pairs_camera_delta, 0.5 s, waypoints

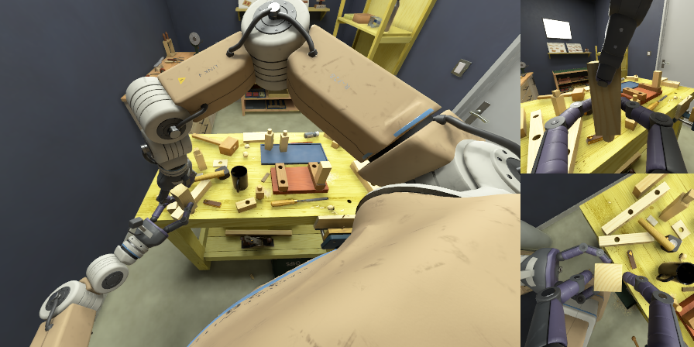R -239 54 517, -29 48 83, 53 -64 56, 45, tips 0 -31 146, 0 31 147. L -244 93 554, 53 -63 57, 85 40 -35, 31, tips 0 23 145, 0 -25 146. Base. Head -40 48. Camera 1575, 0 -67 -74

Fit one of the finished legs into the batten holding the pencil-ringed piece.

R: position x=+1 y=+12 z=+14 rotation rx=-0.1 ry=+0.1 rz=-0.1 grip=-25 thumb thumb_x=+0 thumb_y=+9 thumb_z=-1 index index_x=+0 index_y=-11 index_z=-2 | L: position x=+0 y=+0 z=+0 grip=-15 thumb thumb_x=+0 thumb_y=-26 thumb_z=-11 index index_x=+0 index_y=+38 index_z=-18 | base forward=+0 left=+0 turn_left=+0.0
